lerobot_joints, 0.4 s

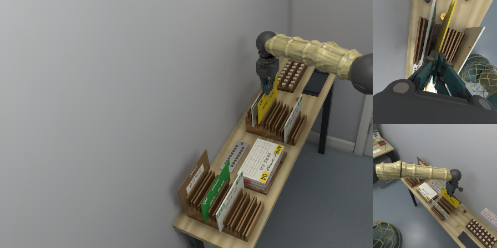R joints 137 -9 -35 76 -148 72 59, 853 -387 228, 1 2 -100, -100 2 -1, 2. Torso joints 457. Base. Camera 367 791 1317, 46 -55 -70, -85 -49 -17
{"j1.pos": 136.6, "j2.pos": -9.3, "j3.pos": -34.7, "j4.pos": 76.1, "j5.pos": -148.1, "j6.pos": 72.0, "j7.pos": 58.9, "grip.pos": 2, "t1.pos": 456.8, "forward.pos": 0.0, "left.pos": 0.0, "turn_left.pos": 0.0}

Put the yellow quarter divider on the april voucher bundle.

{"j1.pos": 142.0, "j2.pos": -6.0, "j3.pos": -33.2, "j4.pos": 78.2, "j5.pos": -135.5, "j6.pos": 80.5, "j7.pos": 74.2, "grip.pos": 0, "t1.pos": 457.6, "forward.pos": 0.1, "left.pos": 0.0, "turn_left.pos": 0.0}
